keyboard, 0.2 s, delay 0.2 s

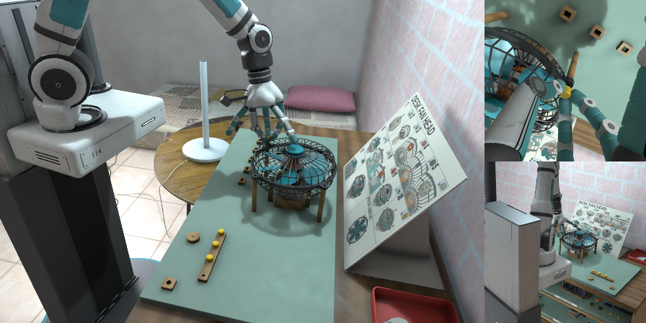R 70 417 818, 16 97 -16, 66 2 75, 9, tips 0 -12 147, 112 -36 129, 7 11 148, -8 10 146, -110 -36 130. Base. Camera 567, 0 52 85, 100 0 0

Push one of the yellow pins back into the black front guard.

> f2 x9
